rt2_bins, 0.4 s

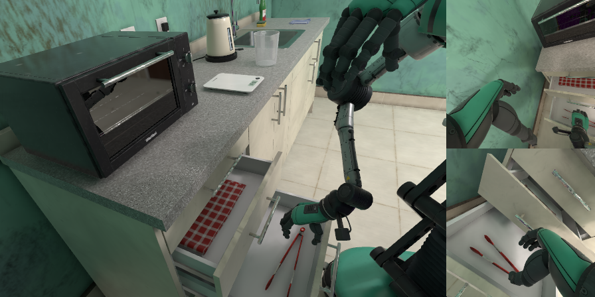R 408 -166 651, 0 -1 -100, 76 -66 1, 62, tips 15 8 124, 21 85 125, 4 86 126, -12 86 121, -28 101 104. L 424 -74 1179, 0 0 -100, -100 0 0, 96, tips 15 12 123, 21 -106 124, 4 -106 125, -13 -107 122, -28 -104 102. Camera 718 214 1316, -21 -79 -58, -95 31 -8

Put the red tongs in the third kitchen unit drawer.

0 127 129 161 128 128 128 89 128 128 128 128 128 128 128 128 128 128 128 128 128 126 130 128 128 128 128 128 128 0 128 128 128 128 128 128 128 128 128 128 128 128 128 128 128
